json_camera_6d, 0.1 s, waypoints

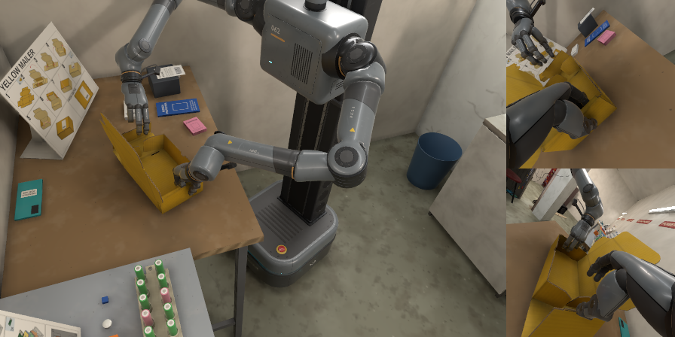R -362 -138 1218, -11 88 47, 37 48 -80, 56, tips 17 11 123, 27 84 125, 6 83 125, -13 41 65. L -196 68 1170, -13 74 66, 60 58 -54, 4, tips 17 -42 122, 25 -63 123, 6 -62 122, -14 -44 57. Base. Camera 1743, 5 -69 -72
{"right": {"position": [-0.362, -0.138, 1.218], "rotation": [0.924, -0.086, 0.374, 0.367, 0.476, -0.799], "gripper": 0.056, "thumb": [0.017, 0.011, 0.123], "index": [0.027, 0.084, 0.125], "middle": [0.006, 0.083, 0.125], "ring": [-0.013, 0.041, 0.065]}, "left": {"position": [-0.196, 0.068, 1.170], "rotation": [0.787, -0.326, 0.523, 0.603, 0.585, -0.543], "gripper": 0.004, "thumb": [0.017, -0.042, 0.122], "index": [0.025, -0.063, 0.123], "middle": [0.006, -0.062, 0.122], "ring": [-0.014, -0.044, 0.057]}, "base": [0.000, 0.000, 0.000]}

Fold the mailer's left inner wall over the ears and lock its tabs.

{"right": {"position": [-0.375, -0.155, 1.227], "rotation": [0.981, -0.084, 0.175, 0.194, 0.427, -0.883], "gripper": 0.074, "thumb": [0.017, 0.000, 0.123], "index": [0.027, 0.090, 0.124], "middle": [0.006, 0.091, 0.125], "ring": [-0.013, 0.041, 0.066]}, "left": {"position": [-0.196, 0.074, 1.177], "rotation": [0.784, -0.341, 0.519, 0.609, 0.582, -0.538], "gripper": 0.000, "thumb": [0.021, -0.068, 0.109], "index": [0.025, -0.057, 0.121], "middle": [0.006, -0.055, 0.119], "ring": [-0.013, -0.043, 0.058]}, "base": [0.000, 0.000, 0.000]}
